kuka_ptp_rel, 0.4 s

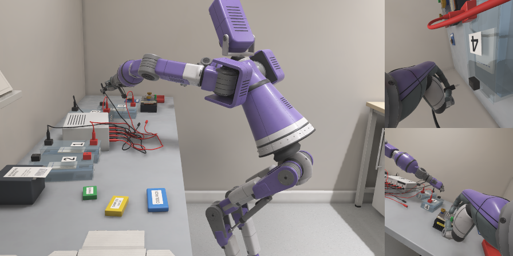R joints 89 61 -41 79 125 -60 -40, 600 -264 152, 11 55 -83, 66 58 48, 10, tips 17 29 107, 18 65 108, 7 44 74, -10 40 66. L joints 134 20 -125 58 8 -7 37, 831 112 139, 88 25 -41, -29 96 -3, 0, tips 18 -36 105, 19 -57 107, 7 -45 63, -10 -42 56. Torso joints 314. Base. Camera -608 1590 518, 49 -83 -27, -85 -52 4

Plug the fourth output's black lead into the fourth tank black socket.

R: GRIP(9.7)
L: PTP_REL {A1 -2.99, A2 -0.91, A3 1.93, A4 -3.71, A5 -2.10, A6 2.06, A7 -1.38}
